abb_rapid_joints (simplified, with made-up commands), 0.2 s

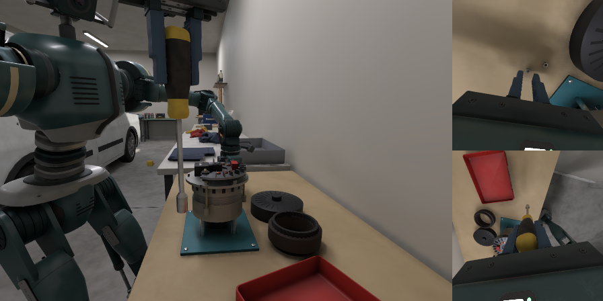R joints 125 48 -108 91 -66 98 86, 469 -261 365, -1 2 -100, -70 -72 -1, 29. L joints 79 49 -103 105 -103 72 90, 426 221 46, 0 1 -100, 52 -86 -1, 20. Torso joints 401. Base. Camera 595 -518 327, -24 95 -19, 97 24 0
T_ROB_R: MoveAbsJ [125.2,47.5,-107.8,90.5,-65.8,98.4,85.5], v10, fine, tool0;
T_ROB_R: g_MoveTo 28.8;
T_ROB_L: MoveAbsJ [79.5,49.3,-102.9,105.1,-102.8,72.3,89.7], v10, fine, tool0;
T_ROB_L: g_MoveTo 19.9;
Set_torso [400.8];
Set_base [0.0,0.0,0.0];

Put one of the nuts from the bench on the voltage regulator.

T_ROB_R: g_MoveTo 0.0;
T_ROB_L: MoveAbsJ [77.3,48.2,-103.6,103.3,-104.5,70.4,89.3], v50, fine, tool0;
